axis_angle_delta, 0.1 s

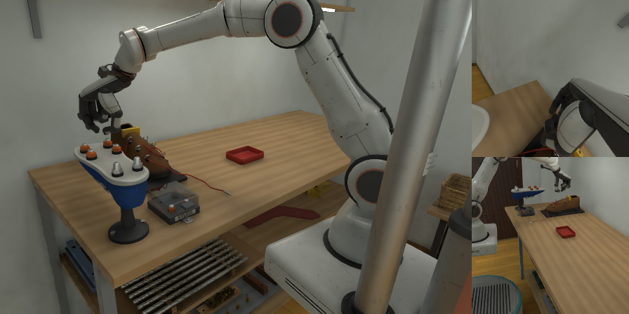R 710 383 135, 2 -1 -100, 85 53 1, 5, tips 24 48 154, 26 86 156, 8 62 105, -14 57 94, -31 55 85. Base. Camera -253 597 445, 75 -55 -37, -58 -82 4

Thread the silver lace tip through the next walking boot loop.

position: -1.1 -2.1 1.1; rotation: -0.06 -0.03 1.00 12.6; gripper: 0.4; thumb: 0.0 0.0 0.0; index: 0.0 0.0 0.0; middle: 0.0 0.0 0.0; ring: 0.0 0.0 -0.1; little: 0.0 0.0 -0.1
base: 0.0 0.0 0.0
